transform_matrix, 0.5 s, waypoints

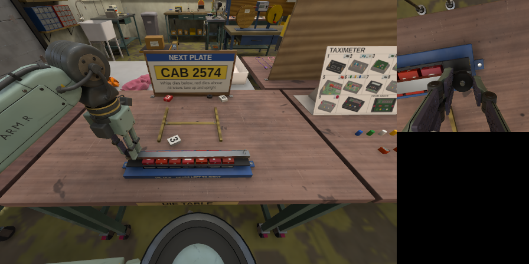R 494 210 88, 0 1 -100, 16 99 1, 29. Base. Head 0 45. Camera 237 0 419, 71 0 -71, 0 -100 0
matrix: -0.988 0.157 -0.002 0.494 0.157 0.988 0.007 0.210 0.003 0.006 -1.000 0.088; gripper: 0.029
base: 0.000 0.000 0.000
head: -0.002 0.783

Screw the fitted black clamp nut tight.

matrix: -0.988 0.152 0.000 0.494 0.152 0.988 0.005 0.210 0.001 0.005 -1.000 0.088; gripper: 0.041
